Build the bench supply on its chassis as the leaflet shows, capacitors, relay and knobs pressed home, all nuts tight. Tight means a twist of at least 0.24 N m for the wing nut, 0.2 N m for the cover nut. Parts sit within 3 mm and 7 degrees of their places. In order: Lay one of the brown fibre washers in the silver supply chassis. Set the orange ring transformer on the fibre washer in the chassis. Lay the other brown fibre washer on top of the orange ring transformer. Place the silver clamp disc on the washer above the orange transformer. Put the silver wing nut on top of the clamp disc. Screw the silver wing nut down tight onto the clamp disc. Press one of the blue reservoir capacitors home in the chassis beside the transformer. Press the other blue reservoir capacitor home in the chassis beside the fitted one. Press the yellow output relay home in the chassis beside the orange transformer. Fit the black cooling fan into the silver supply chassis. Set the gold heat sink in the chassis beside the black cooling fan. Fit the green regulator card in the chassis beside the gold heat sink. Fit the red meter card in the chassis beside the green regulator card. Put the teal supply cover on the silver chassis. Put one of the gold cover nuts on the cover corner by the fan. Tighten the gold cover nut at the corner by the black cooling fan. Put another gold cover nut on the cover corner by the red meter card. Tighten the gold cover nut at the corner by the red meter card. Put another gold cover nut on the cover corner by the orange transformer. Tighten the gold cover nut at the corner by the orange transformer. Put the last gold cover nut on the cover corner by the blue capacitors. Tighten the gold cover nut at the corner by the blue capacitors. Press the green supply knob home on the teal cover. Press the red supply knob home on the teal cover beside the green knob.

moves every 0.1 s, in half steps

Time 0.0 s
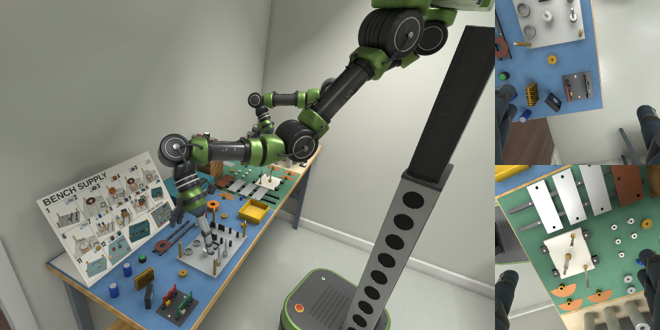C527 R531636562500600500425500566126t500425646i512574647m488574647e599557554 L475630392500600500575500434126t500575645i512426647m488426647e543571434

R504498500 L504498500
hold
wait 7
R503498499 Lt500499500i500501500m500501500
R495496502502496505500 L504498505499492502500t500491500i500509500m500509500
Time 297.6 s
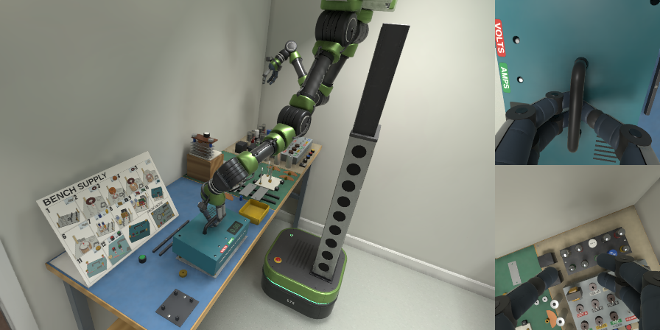C527 R536578694469593520566506575042t500470645i512529647m488529646e612586653 L483659442501600500411500546000t500505644i512495645m488495647e551577497

L499514502
L499512502
L498510503i500505498m500505497
L499510502
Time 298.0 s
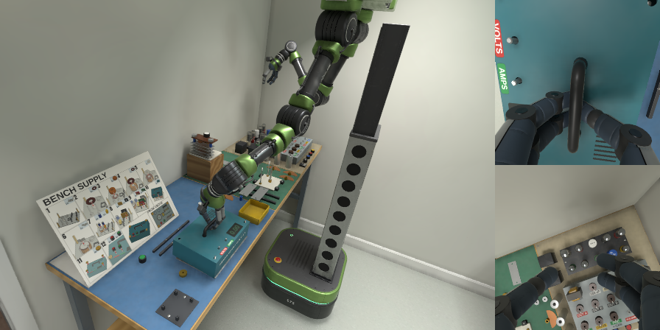C527 R536578694469593520566506575042t500470645i512529647m488529646e612586653 L483662442501600500411500546000t500505644i512495645m488496647e550576496

L499510502m500506497
L502510501i500504498
L503510502
hold
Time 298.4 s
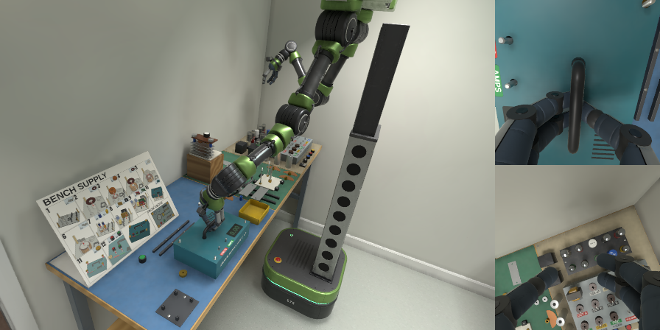C527 R536578694469593520566506575042t500470645i512529647m488529646e612586653 L482664442501600500411500546000t500505644i512495645m488496646e549575495

L502500501
Lt500494497
Li500503499
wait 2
L504488500
L506480501
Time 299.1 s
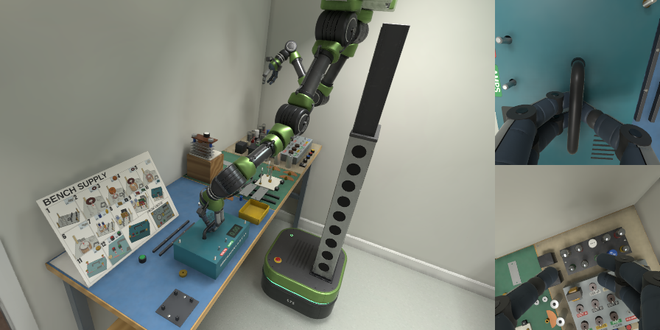C527 R536578694469593520566506575042t500470645i512529647m488529646e612586653 L482665442500600500411500546000t500504644i512495645m488496646e549575495

L509472500
L509468500
L508474502
hold
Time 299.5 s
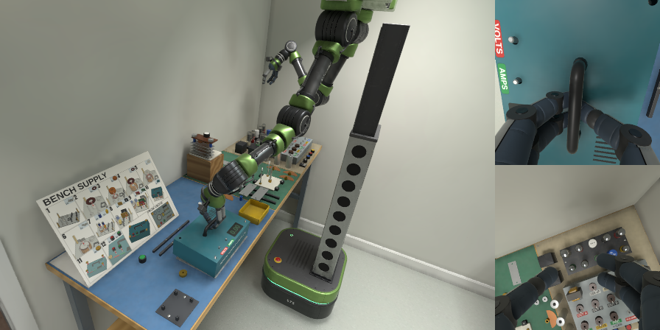C527 R536578694469593520566506575042t500470645i512529647m488529646e612586653 L483661442500600500411500546000t500504644i512495645m488496646e551577497

L501494503
L499504502
L499508502
L499510502
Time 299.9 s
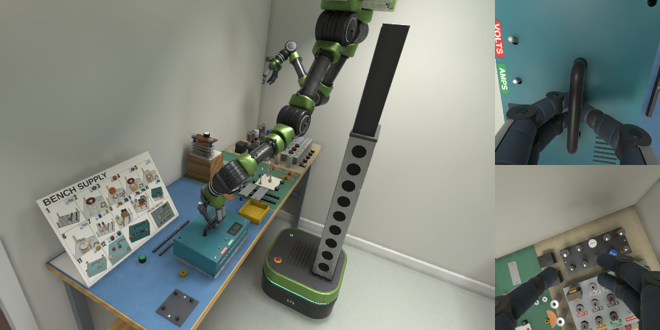C527 R536578694469593520566506575042t500470645i512529647m488529646e612586653 L483661442501600500411500546000t500504644i512495645m488496646e551576497

L499508502
L501508503
L501510503
L502510501
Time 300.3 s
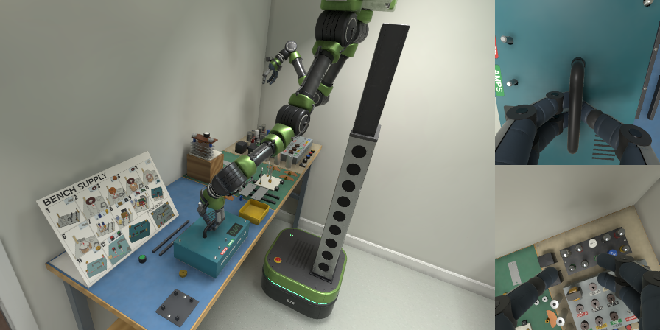C527 R536578694469593520566506575042t500470645i512529647m488529646e612586653 L482663443500600500411500546000t500504644i512495645m488496646e550576496

hold
hold
hold
hold
L506488501
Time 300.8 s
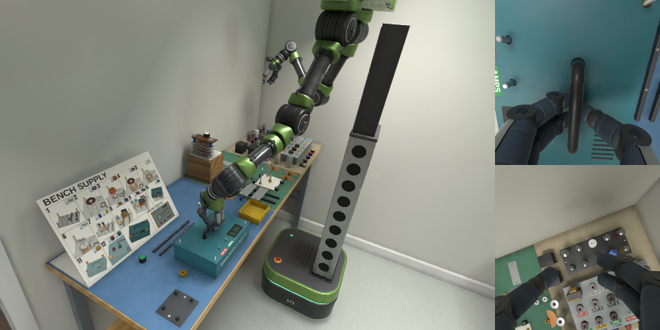C527 R536578694469593520566506575042t500470645i512529647m488529646e612586653 L482665443500600500411500546000t500504644i512495645m488496646e549575495

L506480501
L509472500
L507468499
L506474501
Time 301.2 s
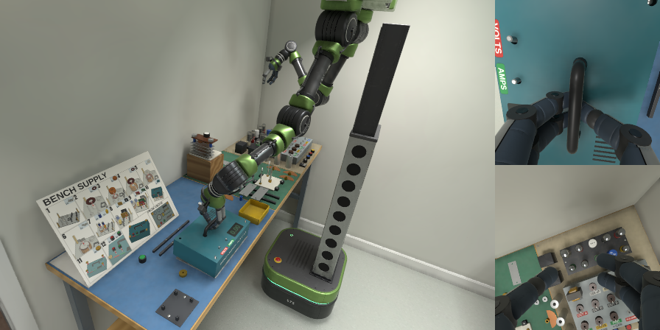C527 R536578694469593520566506575042t500470645i512529647m488529646e612586653 L483661442500600500411500546000t500504644i512495645m488496646e551577497

hold
L501494503
L501502503
L499508502
